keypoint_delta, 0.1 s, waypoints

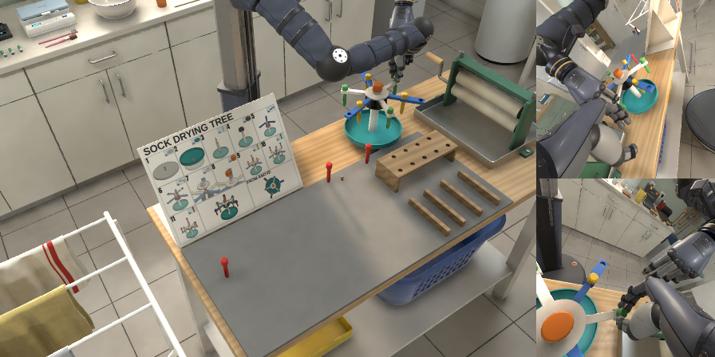R 367 942 1388, 1 99 -11, -12 11 99, 12, tips 15 32 124, 24 59 125, 7 59 125, -10 43 56, -22 42 51. L 376 922 1524, 0 100 0, 22 0 98, 35, tips 15 -22 124, 23 -72 125, 6 -72 125, -10 -40 66, -21 -39 60. Base. Camera 1984, -4 71 71, 100 5 0

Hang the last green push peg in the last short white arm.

R500499501500502510503500486t501510497i499495499m500495498r500500500l500500500 L501500501498500499498500499t499499500i500500500m500500500r500500500l500500500 B500500500
